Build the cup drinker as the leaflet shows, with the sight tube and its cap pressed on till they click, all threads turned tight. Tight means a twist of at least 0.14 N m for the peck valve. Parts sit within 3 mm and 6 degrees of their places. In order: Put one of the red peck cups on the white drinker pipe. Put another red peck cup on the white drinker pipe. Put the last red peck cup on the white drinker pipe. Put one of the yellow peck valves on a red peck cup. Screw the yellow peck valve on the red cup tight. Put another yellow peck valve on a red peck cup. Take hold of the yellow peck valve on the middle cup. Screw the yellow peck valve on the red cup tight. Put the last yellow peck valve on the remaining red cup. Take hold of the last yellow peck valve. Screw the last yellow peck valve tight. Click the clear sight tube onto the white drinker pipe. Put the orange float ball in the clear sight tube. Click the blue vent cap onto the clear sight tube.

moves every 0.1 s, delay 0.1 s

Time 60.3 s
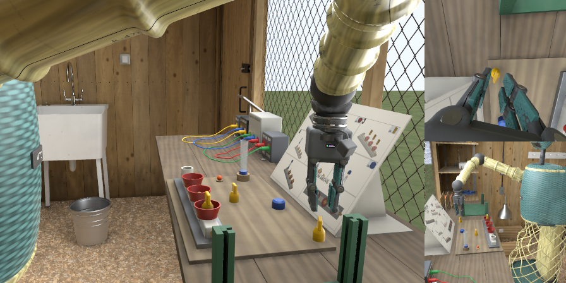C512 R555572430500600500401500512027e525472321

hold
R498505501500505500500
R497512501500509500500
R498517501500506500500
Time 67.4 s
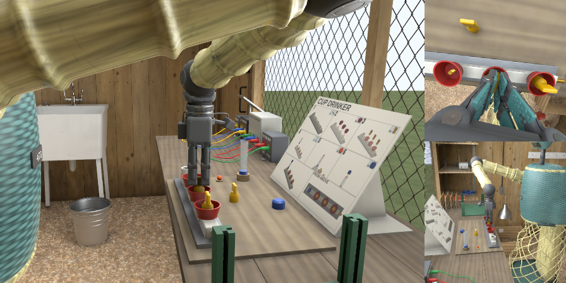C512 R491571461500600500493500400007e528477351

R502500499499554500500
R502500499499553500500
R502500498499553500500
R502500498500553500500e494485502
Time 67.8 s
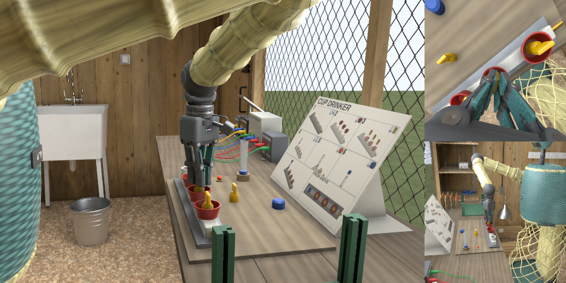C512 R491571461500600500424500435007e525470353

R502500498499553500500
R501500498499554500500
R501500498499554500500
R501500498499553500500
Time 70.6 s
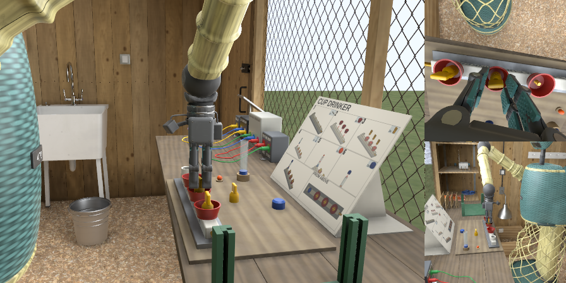C512 R491571460500600500483500599036e511445363

R500500500501445500500
R499500500501446500500
R500500500500448500500
R500501500500448500500
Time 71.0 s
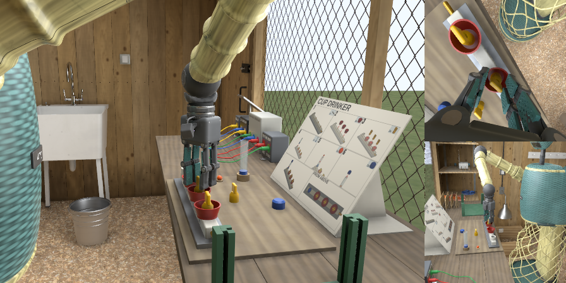C512 R491571460500600501416500554036e518456357

R500501501500448500500
R499500500500448500500
R499500500500448500500
R499500500500448500500
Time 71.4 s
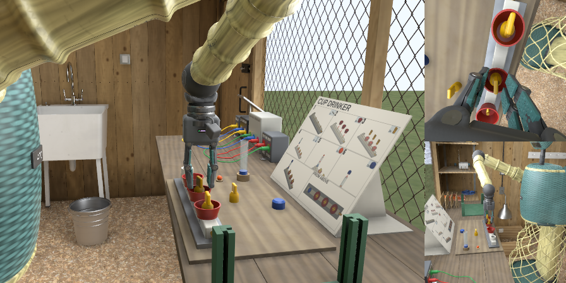C512 R491571460500600500402500478036e523465354

R500500500500448500500
R500500500500448500500
R500501500500448500500
R500500500500448500500
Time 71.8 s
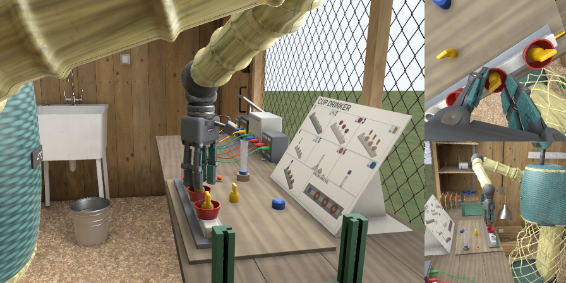C512 R491571460500600500448500415036e526473352

R499500500500447500500
R500500500500447500500
R500500501500449500500
R500500501500450500500
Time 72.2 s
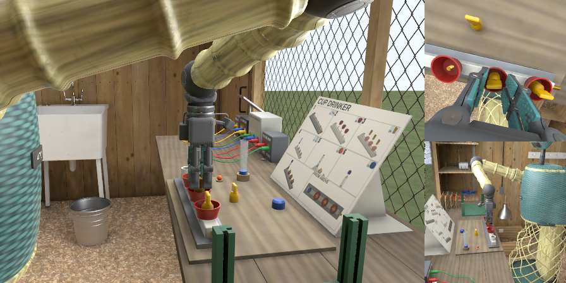C512 R491571460500600500524500403036e528479351

R499500500500450501500
R499500500500450501500
R500500500501450500500
R500500500501450500500
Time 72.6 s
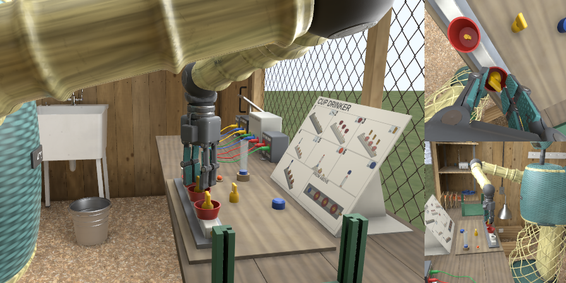C512 R491571460500600500585500447036e530484350

R500500500500452500464
R500500500500462500500e502510500
R500500500500473500500
R500500500500486500500
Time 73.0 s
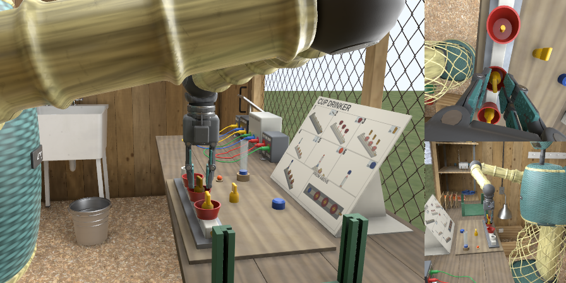C512 R491571460500600500599500512018e531488349

hold
hold
hold
hold
R500500500500522499500
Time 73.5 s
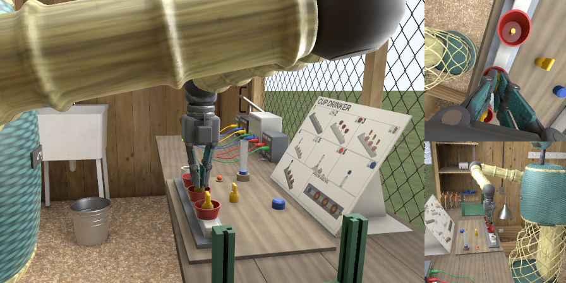C512 R491571460500600500597500525007e531489349

R500500500500543499500
R501500500500550500500
R501500500499551500500e498492501
R501500500499552500500
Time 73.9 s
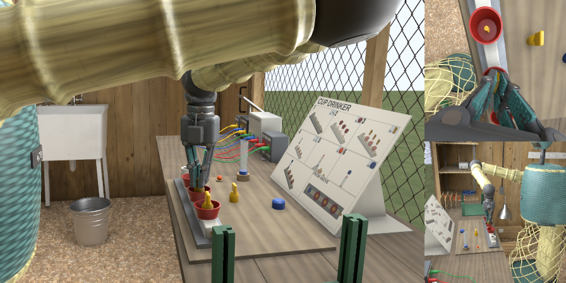C512 R491571460500600500594500466007e530486349

R501500500499551500500
R501500500499548500500
R501500500499536500500
R501500499499524500500
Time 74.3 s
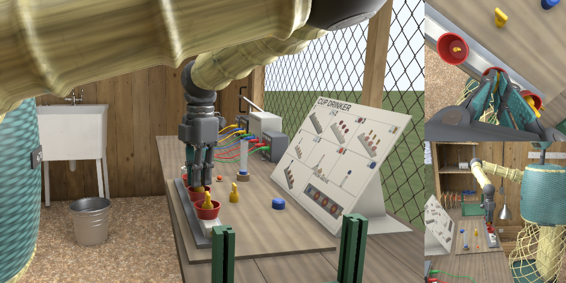C512 R491571460500600500549500413007e529481350

R501500499500518500500
R501500499499517500500
R501500499499518500500
R501500499500518500500
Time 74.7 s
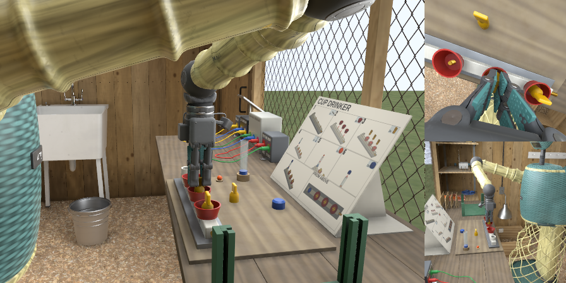C512 R491571460500600500523500403007e528479351

R501500499499523500500e499498502
R501500499499535500500
R501500499500546500500
R501500499499552500500
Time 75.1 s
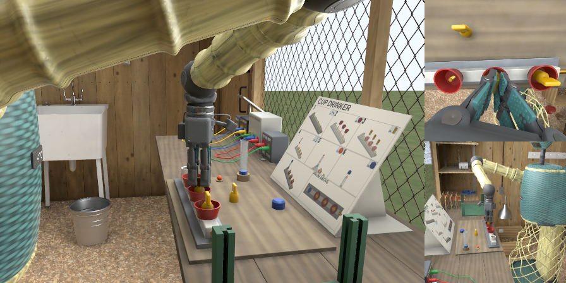C512 R491571460500600500479500402007e527477351

R501500499499554500500
R501500499499553500500
R501500499499553500500
R501500499499554500500
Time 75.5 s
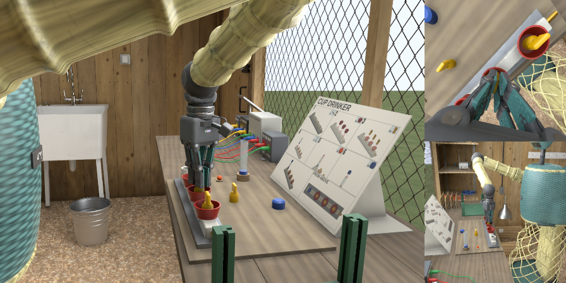C512 R491572461500600500416500446007e525470353

R501500499499554500500
R501500499499554500500
R501500499499553500500
R501500499499553500500
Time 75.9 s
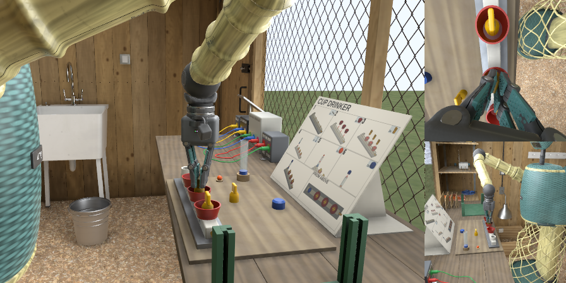C512 R491572461500600501403500523007e521461356

R501500499499554500500
R501500499499554500500
R500500499499555500500
R500500499499556500500
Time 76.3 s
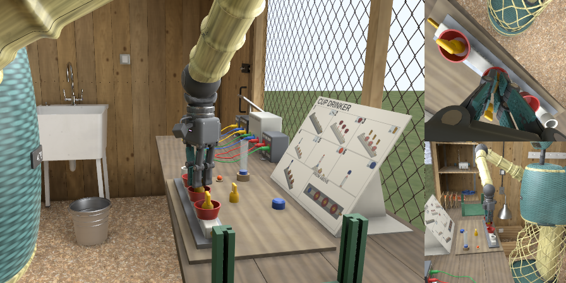C512 R491572460500600501449499586007e515452360

R500500499499556500500
R500500499499556501500
R500499500499556501500
R500499500499557500500
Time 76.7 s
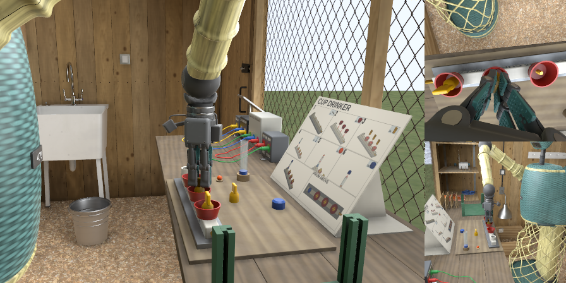C512 R491572460500600501530499595007e507440366

R500499500499558500500
R500499500499557500529
R501499500499544500500
R501499500500527500500
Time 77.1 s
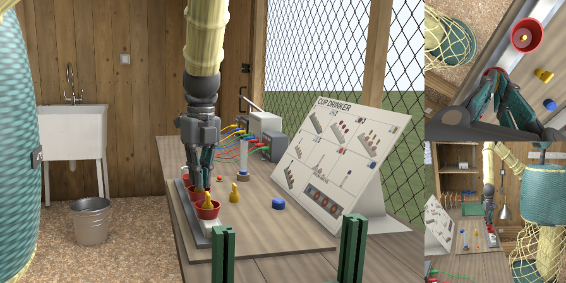C512 R491572460500600500591500541012e494429375

R500500500500507500500
R500500500500491500500
R500500500500479500500
R500500500500470499500
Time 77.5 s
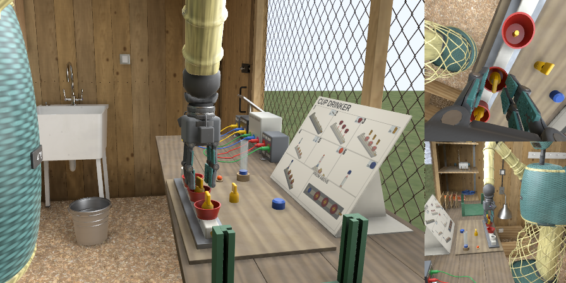C512 R491572460500600500593500537036e492427377

R500500499500458499500
R500500500500448500500
R500501500500444500500
R500501500500443500500
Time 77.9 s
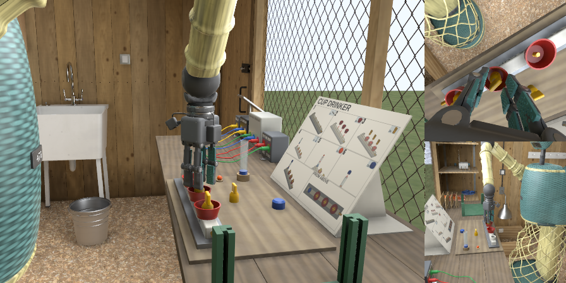C512 R491572460500600500549500587036e502435370

R499500500500443500500
R500500500500445500500
R500501500500446500500
R500501500500447500500
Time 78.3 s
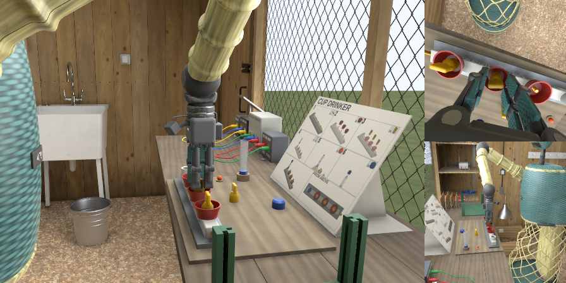C512 R491572460500600500467500594036e513448362

R499500500500448500500
R499500500500448501500
R500500500500448501500
R500500500501448500500
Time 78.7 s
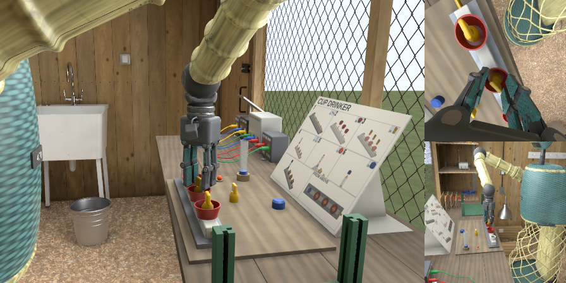C512 R491572460500600500409500542036e519458357

R500500500501448500500
R499500500500447500500
R500501500500448500500
R500501501500448500500
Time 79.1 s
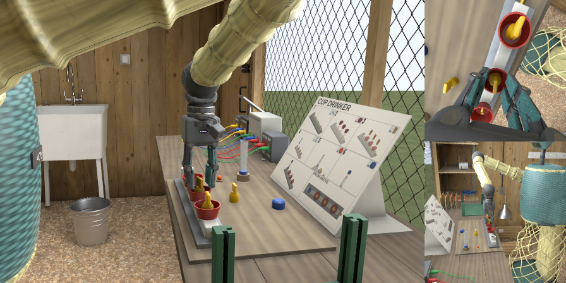C512 R491572460500600500406500465036e524467354

R500500500500447500500
R499500500500448500500
R500500500500448500500
R499500500500447500500
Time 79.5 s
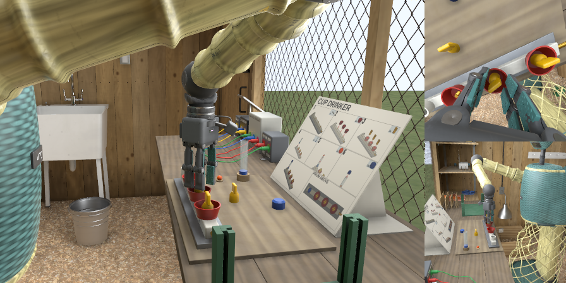C512 R491572460500600500460500408036e527474352

R500500500500448500500
R500500500501448500500
R500500500500449500500
R499500500500450500500
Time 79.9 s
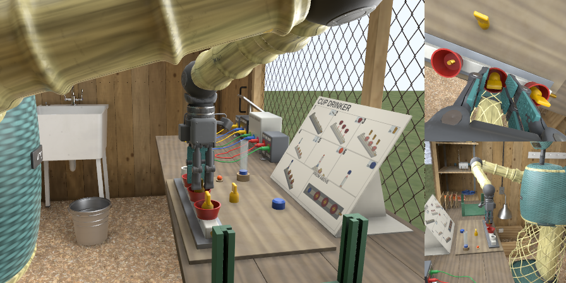C512 R492572460500600500537500407036e529480350

R499500501500450501500
R500500500500450500500
R500500500500450500500
R500500500500449500500
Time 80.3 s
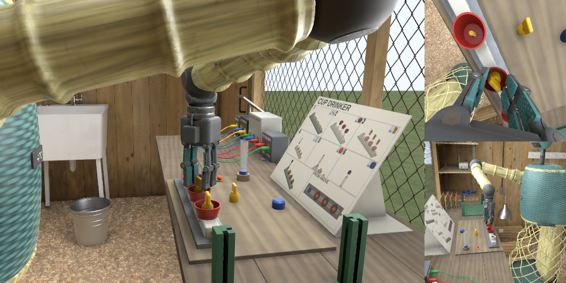C512 R491572460500600500591500458036e530485350

R500500500500454500464e503513498
R500500500501464500500
R500501500500475500500
R500500500500489500500
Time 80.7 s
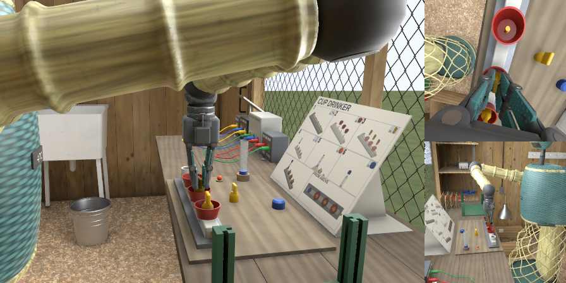C512 R491572460500600500598500519008e531489349

hold
hold
hold
hold
R500500500500521500500
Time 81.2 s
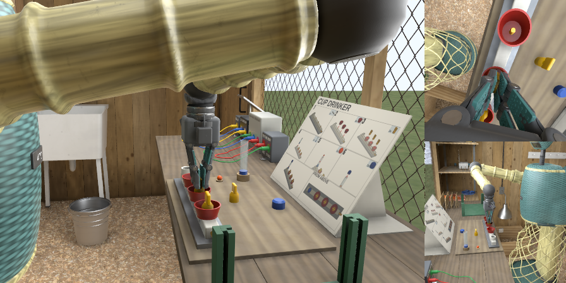C512 R491572460500600500597500524007e531490349

R500500500500543500500
R500500500499551500500
R501500500499552500500
R501500500499553500500e498490501
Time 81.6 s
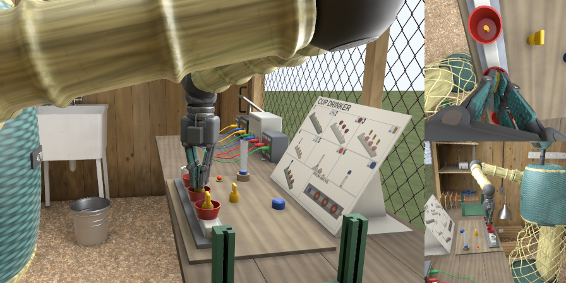C512 R491572460500600500594500465007e530487349

R501500500499553500500
R501500500499553500500
R501500500499553500500
R502500500499552500500e497489502
